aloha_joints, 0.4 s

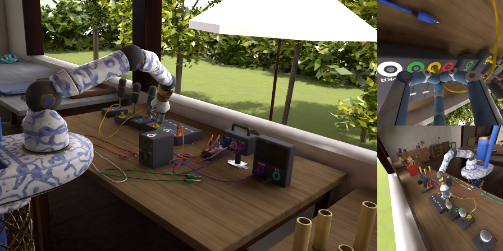R joints 10 65 35 65 -5 44 -70, 685 193 835, 13 48 -87, 20 85 49, 1, tips 0 -8 130, 8 2 134, -9 2 134. Torso joints 514. Base. Camera -415 -1159 1376, 67 68 -31, 72 -69 5
[0.180, 1.137, 0.606, 1.130, -0.080, 0.774, -1.229, 0.01, 0.000, -0.008, 0.130, 0.008, 0.002, 0.134, -0.009, 0.002, 0.134, 0.514, 0.000, 0.000, 0.000]

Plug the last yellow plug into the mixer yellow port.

[0.182, 1.127, 0.609, 1.130, -0.078, 0.784, -1.226, 0.00, 0.000, -0.007, 0.130, 0.000, -0.001, 0.129, 0.000, 0.000, 0.129, 0.515, 0.000, 0.000, 0.000]
